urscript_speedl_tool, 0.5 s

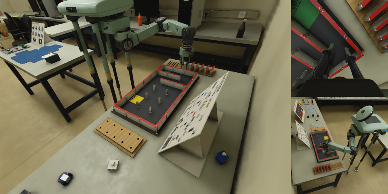R 260 522 961, 0 100 -1, 98 0 19, 25. Base. Camera 1382, -5 64 77, 100 7 0

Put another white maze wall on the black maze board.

speedl(in_tool([0.228, 0.127, 0.005, 0.00, 0.00, 1.23]), a=5)
rq_move(202)
set_base([0.000, 0.000, 0.000])
